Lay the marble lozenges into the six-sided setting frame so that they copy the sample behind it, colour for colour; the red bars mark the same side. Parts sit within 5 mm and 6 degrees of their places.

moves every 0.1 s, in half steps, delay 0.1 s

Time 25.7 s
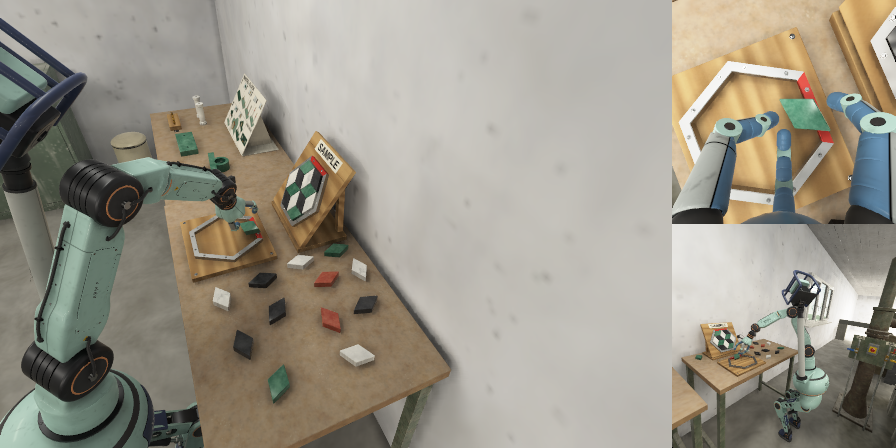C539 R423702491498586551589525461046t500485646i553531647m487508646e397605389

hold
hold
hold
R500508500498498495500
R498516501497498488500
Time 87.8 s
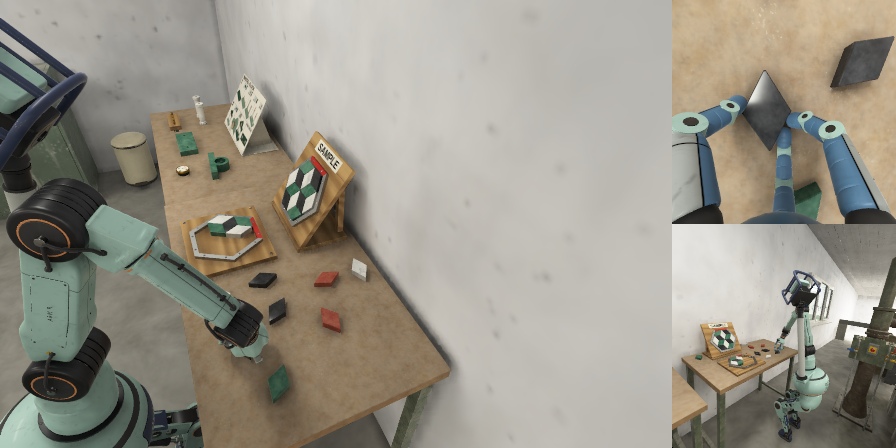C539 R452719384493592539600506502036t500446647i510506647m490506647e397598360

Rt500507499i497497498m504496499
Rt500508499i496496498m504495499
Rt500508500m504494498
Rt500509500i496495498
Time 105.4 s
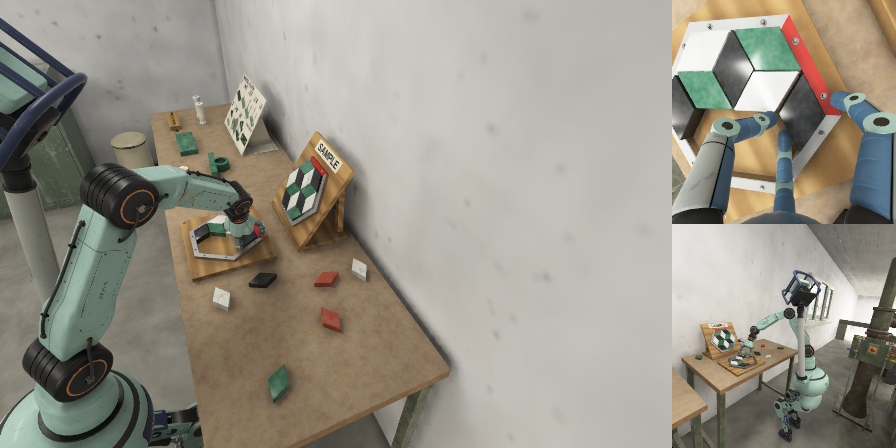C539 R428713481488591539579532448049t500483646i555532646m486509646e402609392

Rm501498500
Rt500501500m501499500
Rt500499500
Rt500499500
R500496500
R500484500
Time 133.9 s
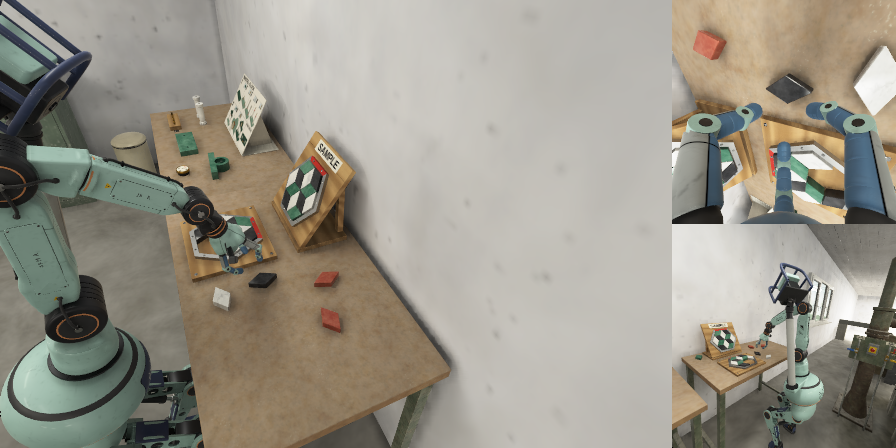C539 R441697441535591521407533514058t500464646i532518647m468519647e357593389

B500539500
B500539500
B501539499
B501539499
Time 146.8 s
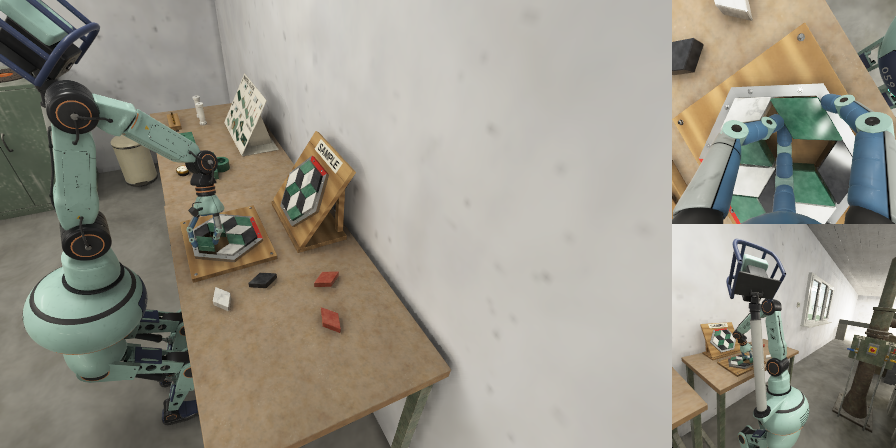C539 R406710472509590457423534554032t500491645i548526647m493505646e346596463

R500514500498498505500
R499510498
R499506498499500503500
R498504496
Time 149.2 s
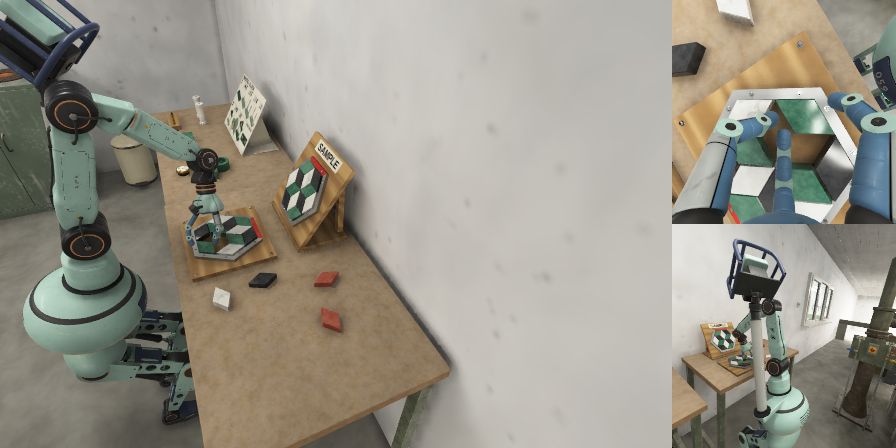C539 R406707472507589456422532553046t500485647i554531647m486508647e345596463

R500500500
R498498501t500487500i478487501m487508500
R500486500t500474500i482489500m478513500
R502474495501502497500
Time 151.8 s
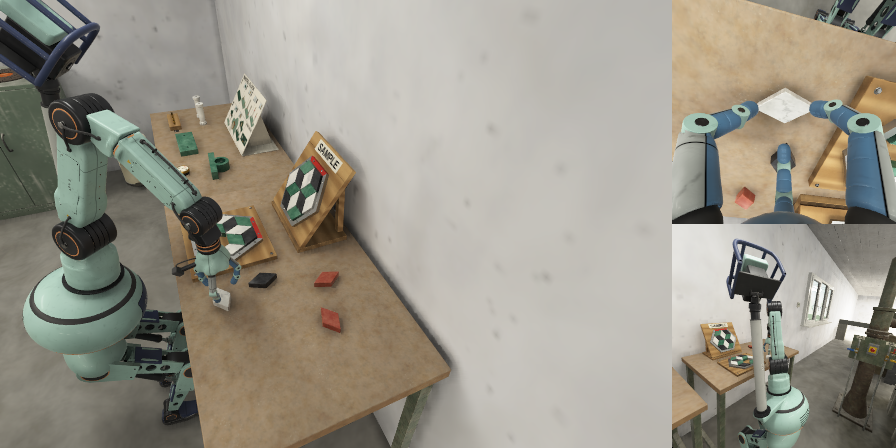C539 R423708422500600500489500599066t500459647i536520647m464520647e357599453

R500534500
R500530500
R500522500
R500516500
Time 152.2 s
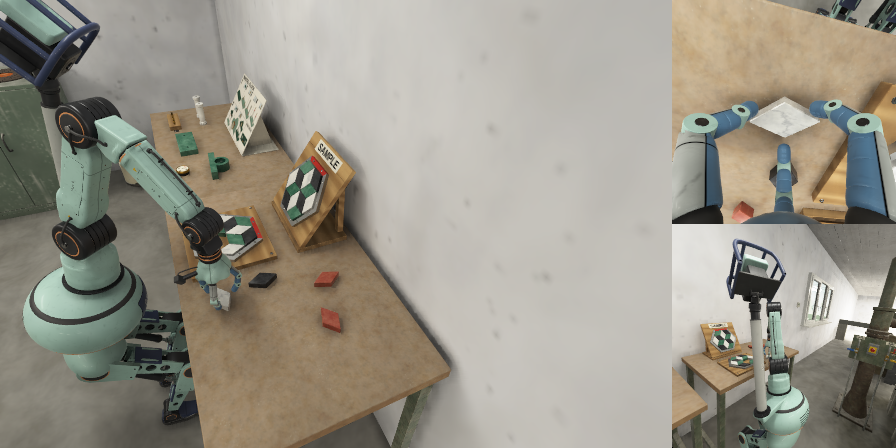C539 R423716422500600500490500599066t500459647i536520647m464520647e361601452

R500510500
R500504500
hold
hold
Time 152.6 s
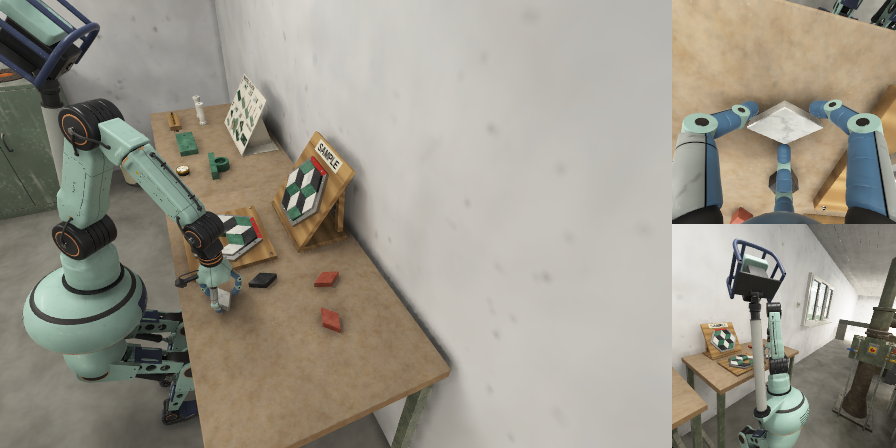C539 R423718422500600500490500599066t500459647i536520647m464520647e362601451

Rt500512500i490494500m511494500
hold
Rt500512500i489494500m511494500
Rt500501499i498500499m502498499
Rt500505498i493497498m508495497
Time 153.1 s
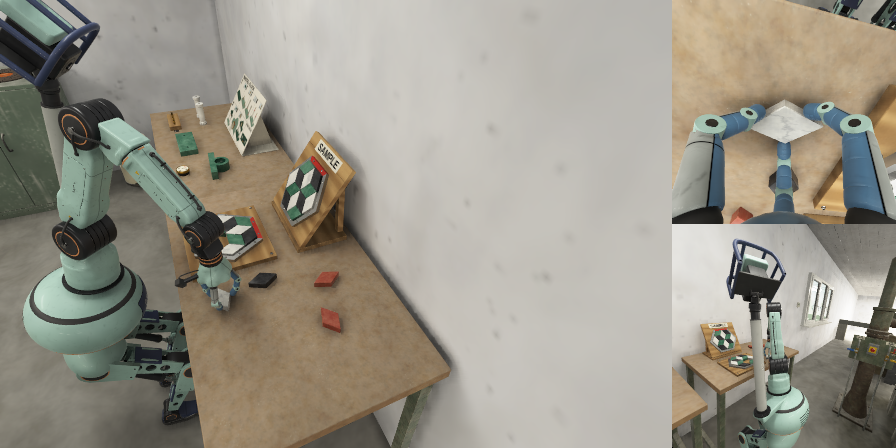C539 R423718422500600500490500599051t500467647i530517647m470517648e362601451

Rt500509496i488494495m514492494
Rt500512496i485492494m516491493
Rm516491494
hold
Ri485494496
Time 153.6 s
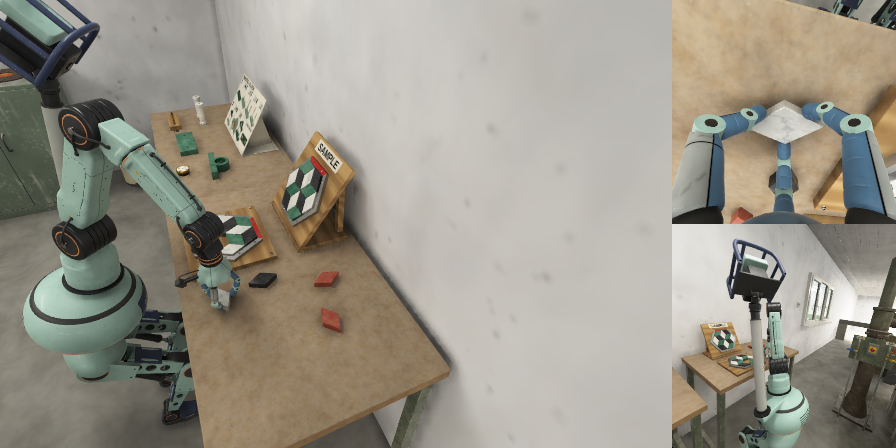C539 R423718422500600500490500599049t500469646i529515646m471516647e362601451

hold
hold
R500486500
R499468503499504498500
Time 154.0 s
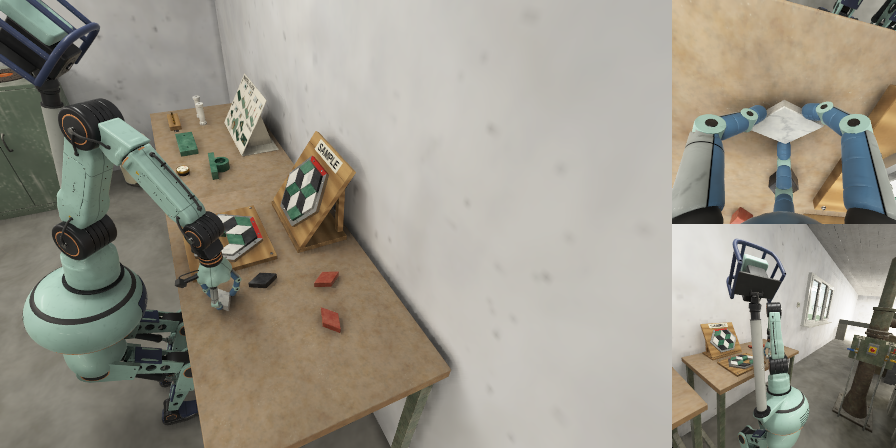C539 R423718422500600500490500599048t500469646i529515647m471516647e361601452

R495450513501522493500i485495495
R488438527501544488500
R477448552502558486500
R470466575505566487500
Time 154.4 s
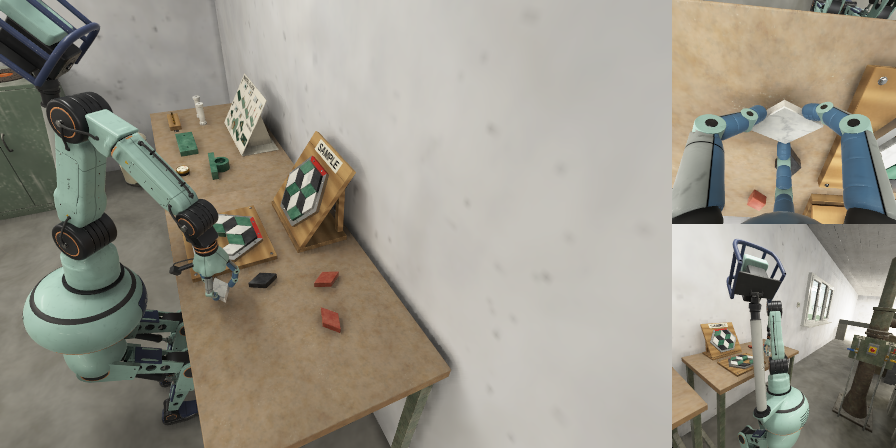C539 R421707426506600500513500599048t500469646i529515647m471516647e348596457

R467484584509570490500
R467494589509570491500
R468498586511568495500
R469500584513568499500
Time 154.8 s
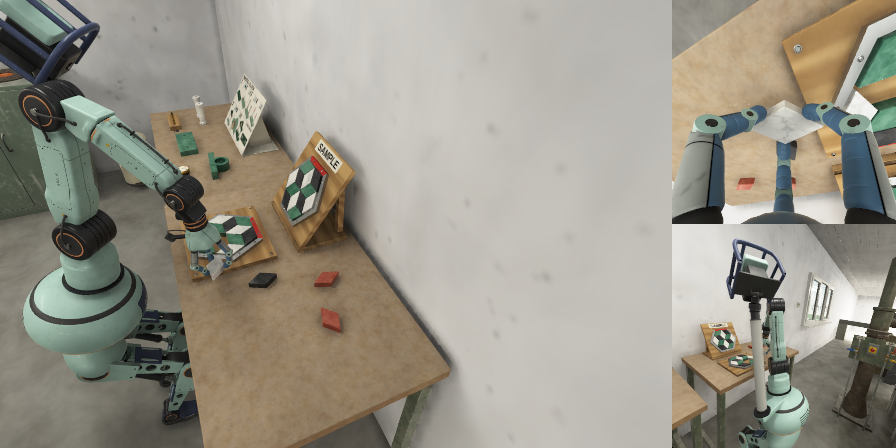C539 R414704445514599499560492580048t500469646i529515647m471516647e333594461

R471500583512566501500
R470500581511564504500t500510497i484495495
R470500581510562509500
R472500580509562511500
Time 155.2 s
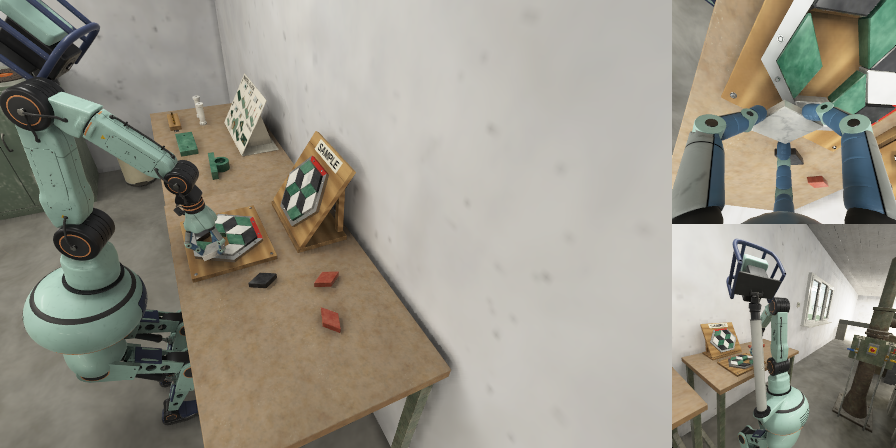C539 R408704463512599499591489540048t500469646i529516647m471516647e328593458

R476504574508558512500
R477506567506552513500
R483508551505540511500
R489508533504528509500
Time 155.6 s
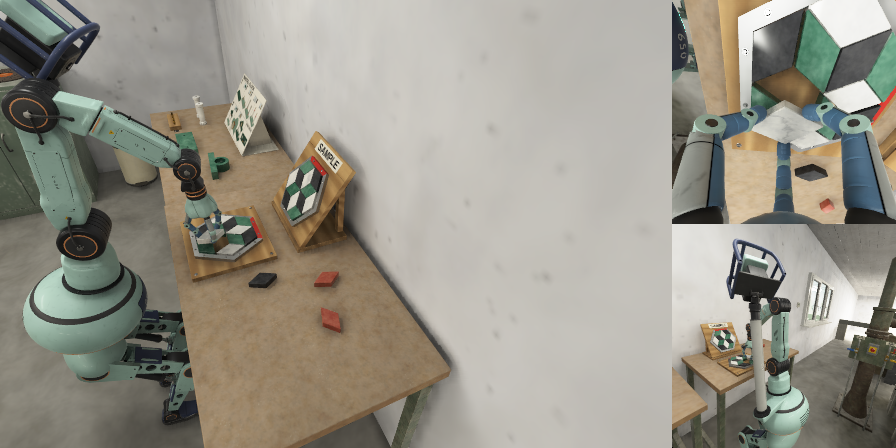C539 R403704476505600499600495503048t500469646i528516647m471516647e330593456

R495508518502518505500
R497506508502508504500i484495494m516493494
R499502503
hold
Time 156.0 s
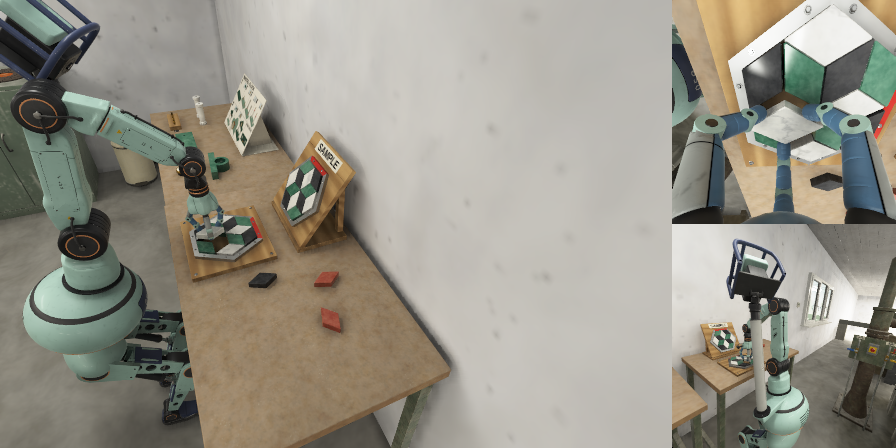C539 R401706481500600500599500488048t500469646i528516646m471517647e334593457

R500500500500500500500
hold
hold
R499504503
R497508503498500501500
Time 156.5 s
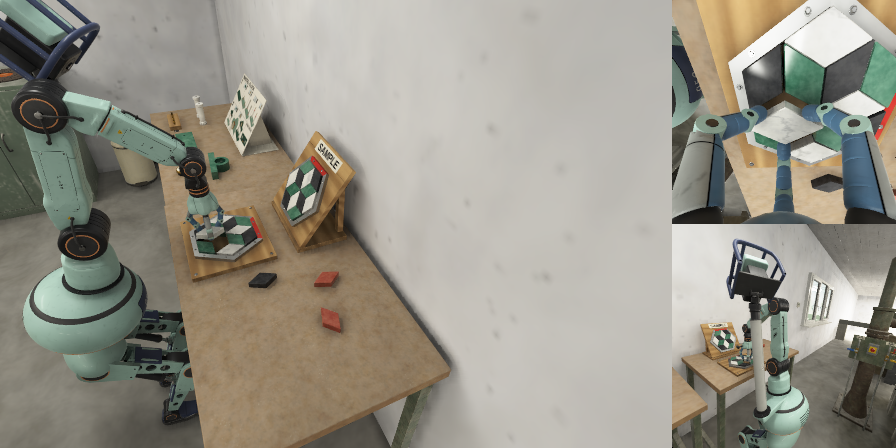C539 R401706482500600500599500488048t500470646i528516646m471517647e334593457

R499508503
R499508503
R499510503
R501512502
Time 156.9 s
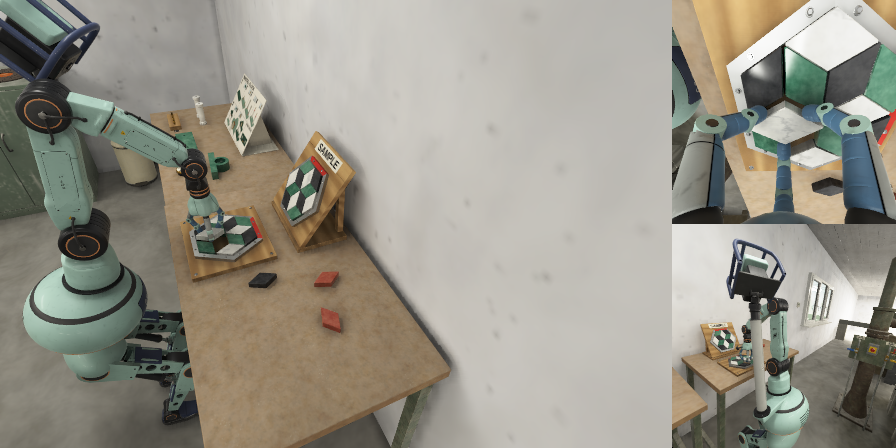C539 R401709482500600499599500488048t500470646i528516646m471517647e336594458

R501510502
R500506500
R498504501
R496502502
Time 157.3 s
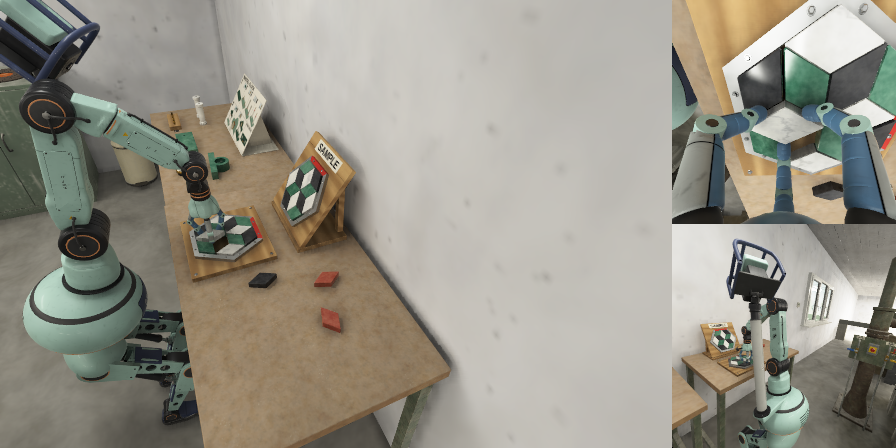C539 R401710482500600499599500488048t500470646i528516646m471517647e337594458

R496500502
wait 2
R500502500t500506498i488497496m513494496
Rt500502499i496499499m504498499
Rt500499500i501501500m499501500
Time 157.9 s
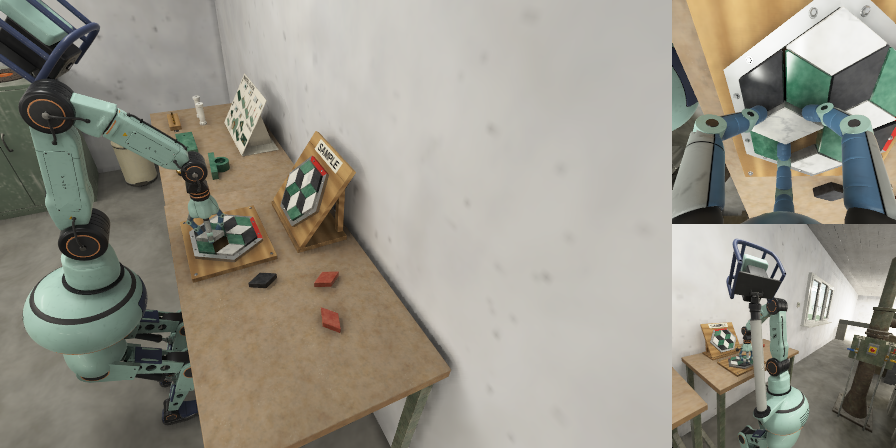C539 R400710483500600499599500488049t500469646i528516646m470517647e337594458

Rt500497500i503502500m497502500
Rt500496500i503502500m497502500
Rt500497500
hold
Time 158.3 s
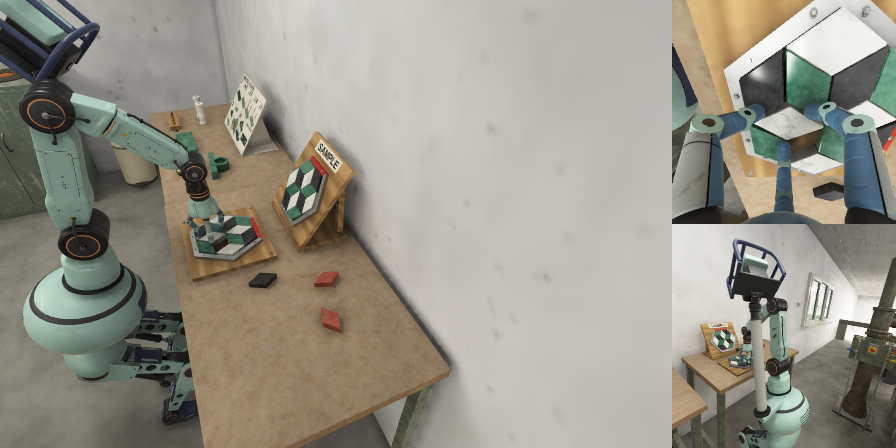C539 R400711483500600499599500488055t500466646i530517646m468518646e337594458

Ri502501500m498501500
Rm497501501
hold
Ri502501501m497502501
Ri500500501
hold
R500500500
R500494500
R502488499i499500500
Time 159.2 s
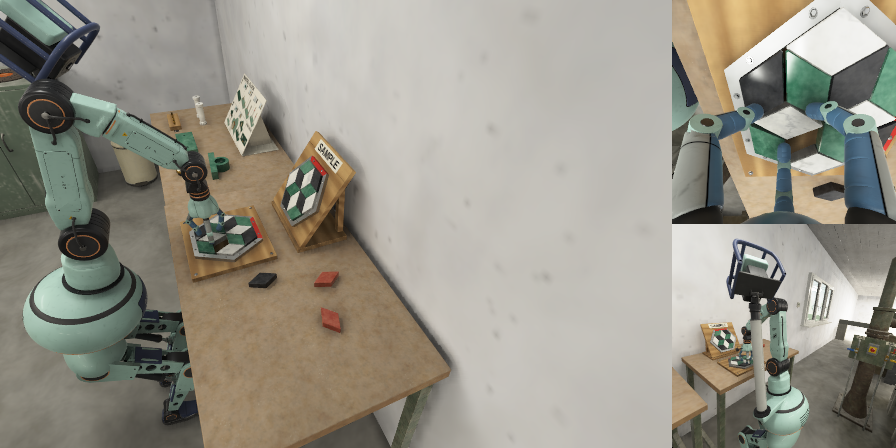C539 R400710483500600499599500488059t500465646i532518647m465520647e336594458

R509488496500500496500t500499500i500500499m502499500
R521492493500500489500
R536494488498500481500t500498500i501500500m503498499
R547494483497498473500
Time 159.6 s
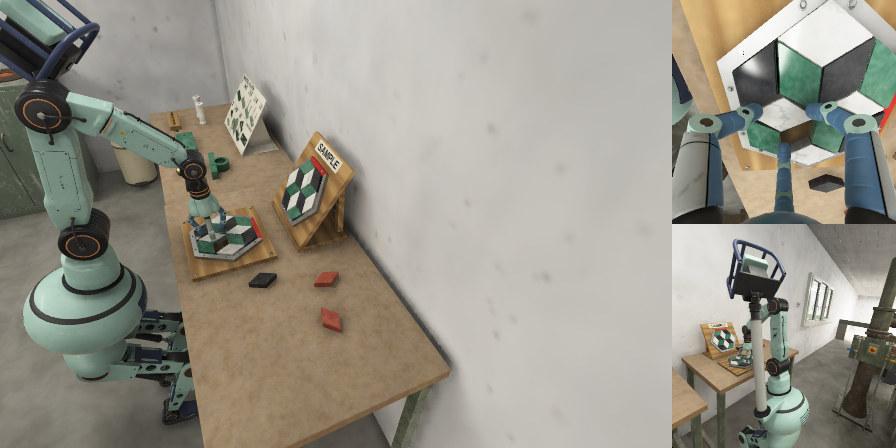C539 R405708481508600499599492488058t500464646i532518646m467519647e335594457

R551494482498500470500
R547494482499500472500
R539496485498500477500
R528498490499500483500
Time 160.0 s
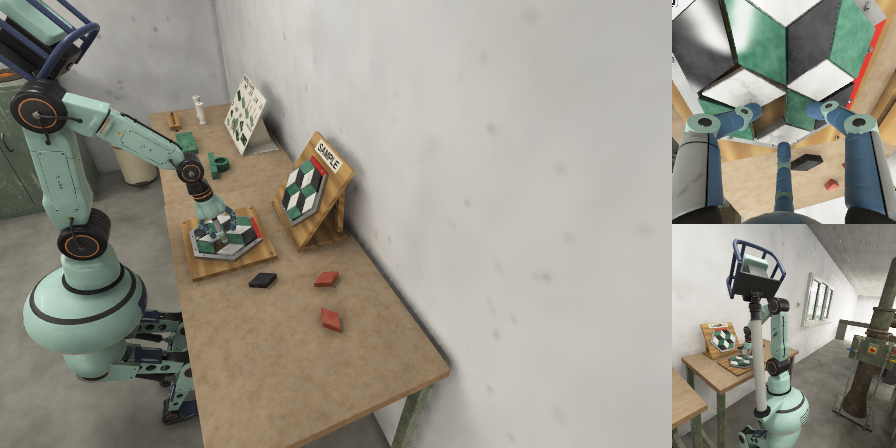C539 R416707477527596498596473489058t500463646i532518647m468518646e333593457

R513508494
R502518499498500496500
R499520503499500498500
R497514503
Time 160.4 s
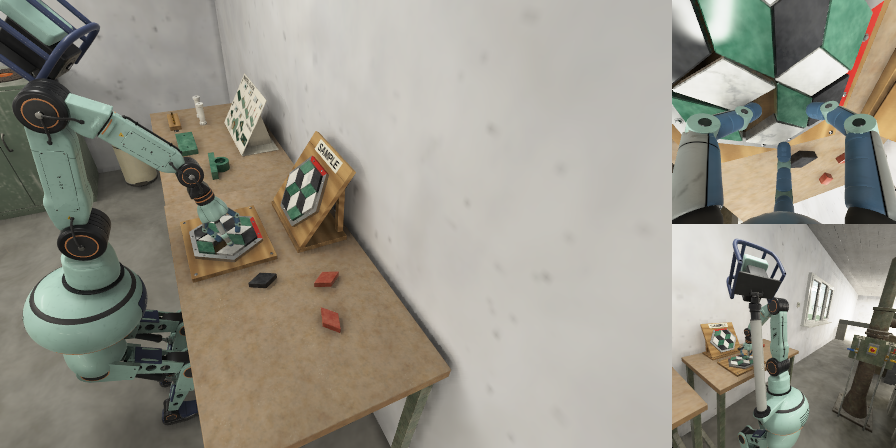C539 R417709477531595497594469489058t500463646i532518647m468518646e334594458

R493506505
R490502507t500499501
R492502506
R495502504t500497501
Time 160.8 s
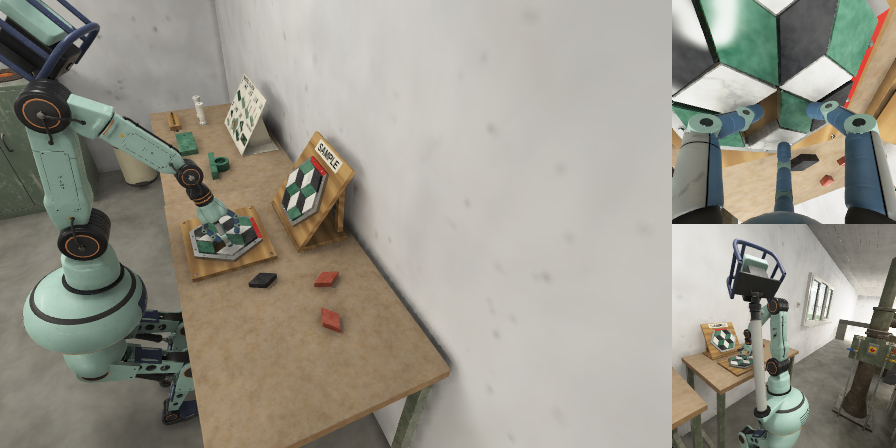C539 R416710478531595497594469489057t500465646i532518647m468518646e335594458

R500500500t500496501
R503494497t500495501
R503482497t500495501
R502470499
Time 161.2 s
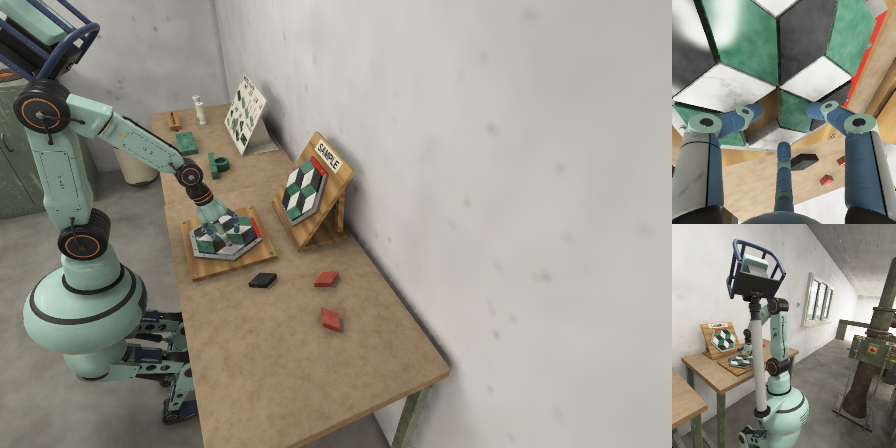C539 R416709478531595497594469489058t500463647i532518647m468518646e335594457

R500474500t500499500
R500484500t500502499
hold
hold
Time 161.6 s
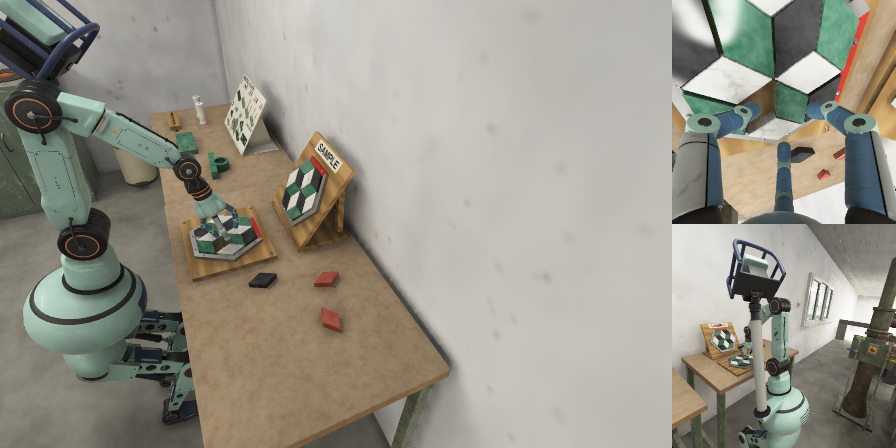C539 R416705478531595497594469489059t500462647i532518647m468518646e331593456

hold
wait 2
R503486497t500496500i503502500m496502500
R510474489
R532474464500498496500m497502500
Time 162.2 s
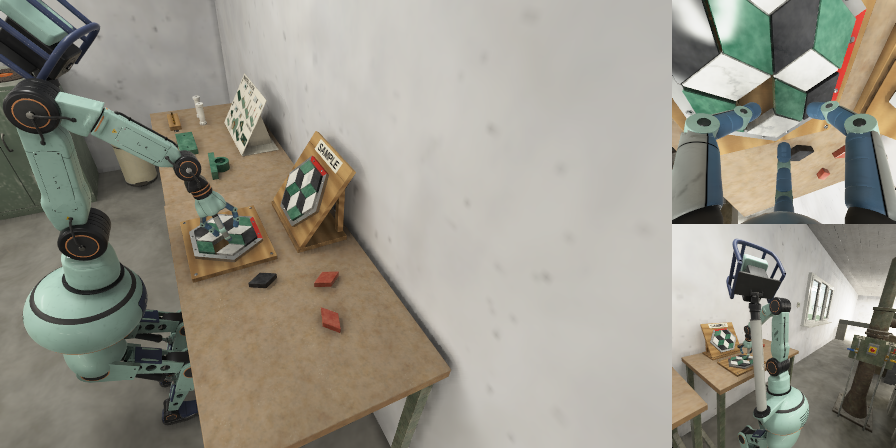C539 R417703477531595497594469489062t500461646i534519647m467519646e330593456

R558482437500496491500
R573492422500496496500
R580498414502496504500
R585502410500494515500
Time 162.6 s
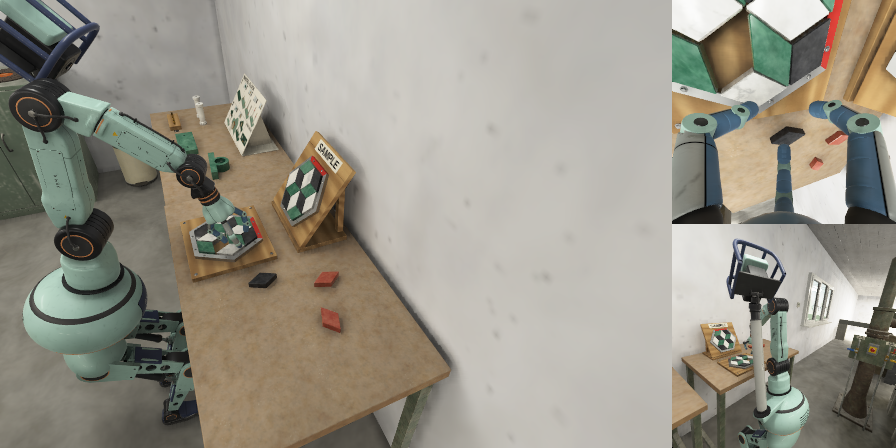C539 R432699461533595500594468491066t500459646i535520647m465521646e338594459

R583504411497494523500
R574512421498496529500
R559520436499498531500
R541526460499498527500
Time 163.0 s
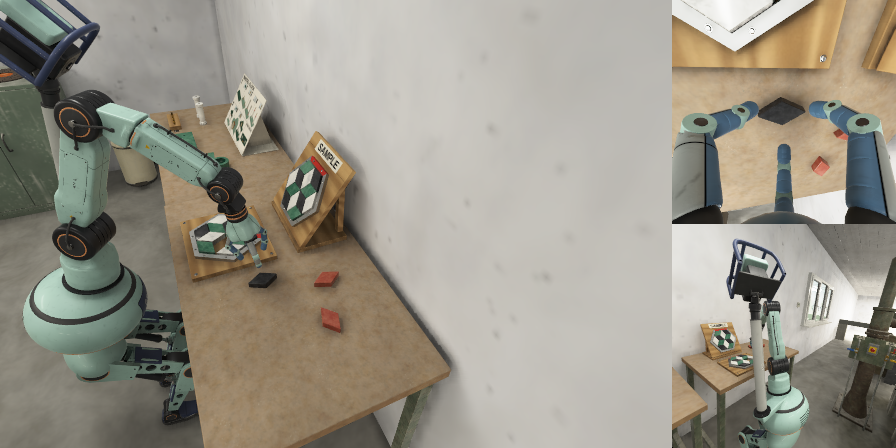C539 R446701446515599501599486495066t500459646i535520647m465521646e357599458

R523528479498498521500
R509522491497500512500
R503514497498500505500
hold
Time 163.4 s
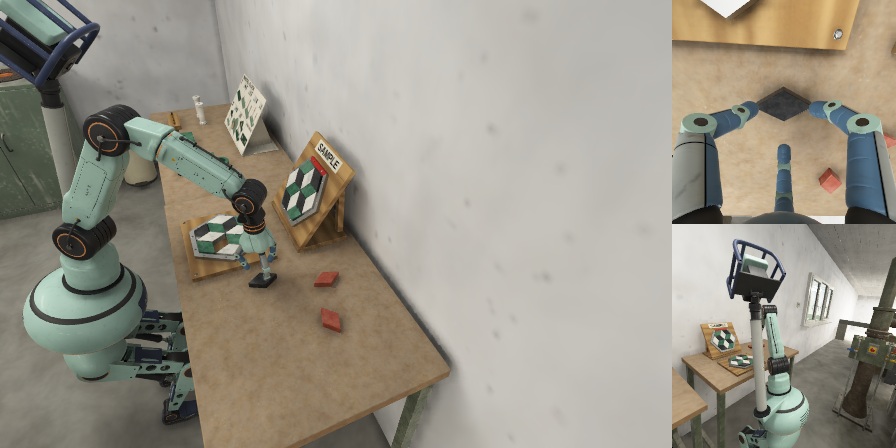C539 R450706441500600500600500496066t500459646i535520647m465521646e372606455

hold
R501500502500500500500
hold
hold
hold
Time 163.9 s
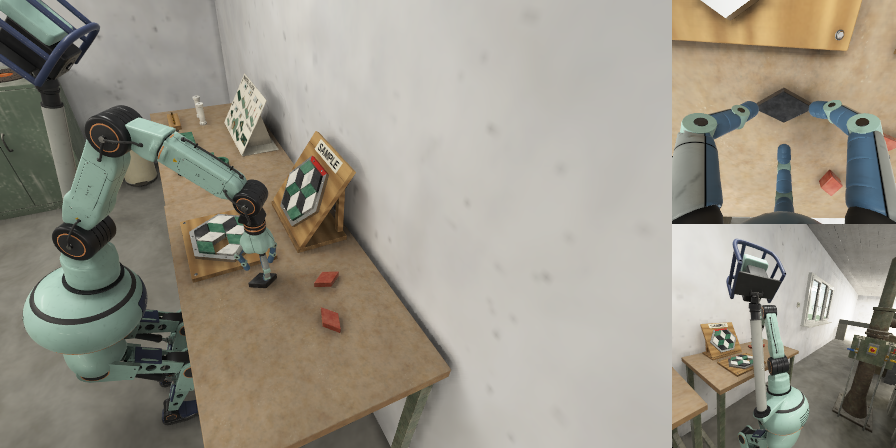C539 R450707441500600500600500496066t500459646i535520647m465521646e372607455

R498516501
R496532502
R496538502
R500534500
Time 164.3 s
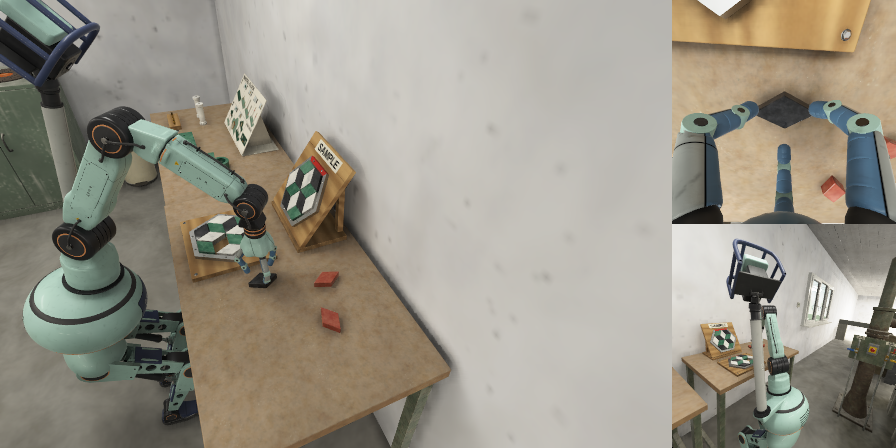C539 R449712441500600500600500496066t500459646i535520647m465521646e374608455

R500528500
R500524500
R500516500
R500508500
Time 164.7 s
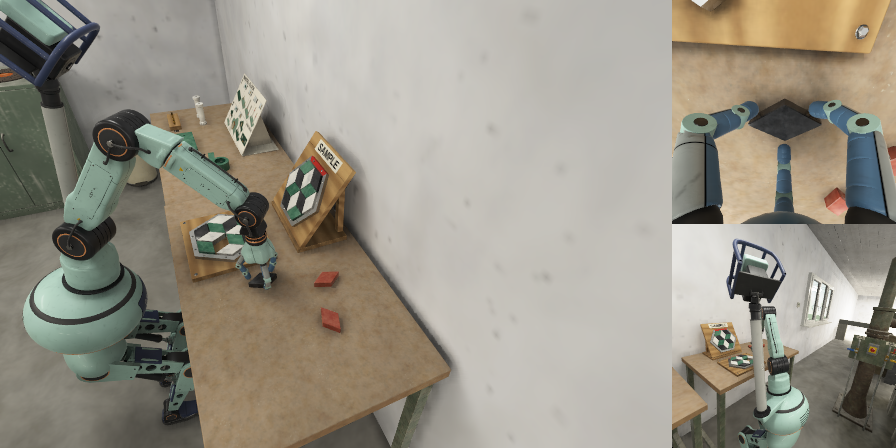C539 R449717441500600500600500496066t500459646i535520647m465521646e376609454

R500504500
hold
R500500500
hold
Rt500505500i495497500m505497500
Rt500511500i490494500m510494500
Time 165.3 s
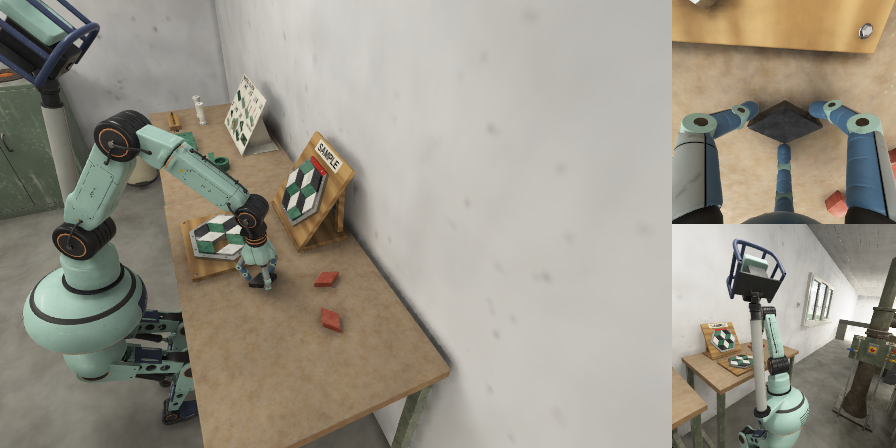C539 R449718441500600500600500496066t500459646i535520647m465521646e377609454

Rt500511500i490494500m510494500
Rt500511500i490494500m510494500
Rt500501500i497499499m503498499
Rt500505498i491496497m509495497
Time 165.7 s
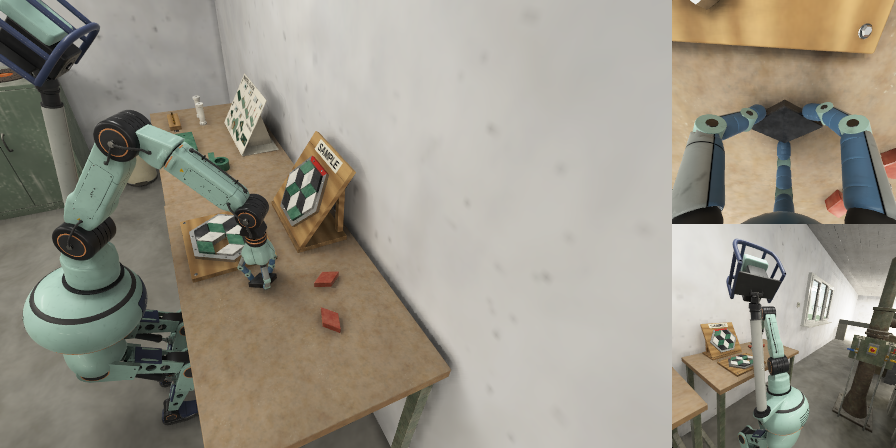C539 R449718441500600500600500496050t500468647i529516648m470517648e377609454

Rt500509496i486493494m514492494
Rt500511496i485492494m516492494
Ri485493494
Rt500509497
